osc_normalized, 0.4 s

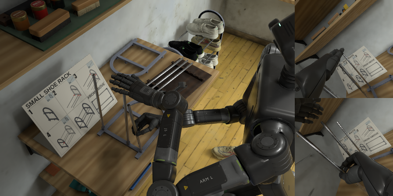R 473 82 185, 44 89 -16, 90 -42 13, 6, tips 15 36 125, 21 58 126, 5 57 125, -12 55 122, -28 55 109. L 503 42 345, 54 -16 -82, -79 23 -57, 30, tips 55 -104 75, 27 -144 96, 5 -154 102, -18 -145 98, -39 -120 89. Base. Camera 195 765 1170, 22 -65 -73, -95 -32 0

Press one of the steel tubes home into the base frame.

[-0.046, -0.086, 0.003, 0.118, -0.063, 0.004, 1.00, 0.000, 0.000, 0.000, 0.000, 0.000, 0.000, 0.000, 0.000, 0.000, 0.000, 0.000, 0.000, 0.000, 0.000, 0.000, -0.004, 0.000, -0.053, 0.000, 0.000, 0.000, 0.37, 0.000, 0.000, 0.000, 0.000, 0.000, 0.000, 0.000, 0.000, 0.000, 0.000, 0.000, 0.000, 0.000, 0.000, 0.000, 0.000, 0.000, 0.000]
